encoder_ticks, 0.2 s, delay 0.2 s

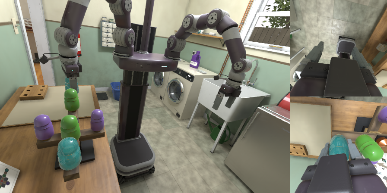R joints 55 17 38 99 -10 29 -152, 235 -475 1051, -10 -1 -100, 96 26 -10, 56. L joints 8 36 32 71 0 41 -8, 515 250 1039, 0 0 -100, 0 -100 0, 94. Torso joints 864. Base. Camera 896 -428 1351, -79 42 -45, 40 91 15
2679,2238,2482,3177,1935,2380,319,56,2137,2458,2409,2857,2048,2516,1958,94,864,0,0,2048

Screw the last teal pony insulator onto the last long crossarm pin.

2682,2233,2490,3176,1937,2376,447,46,2137,2457,2409,2858,2048,2516,1958,94,864,0,0,2048
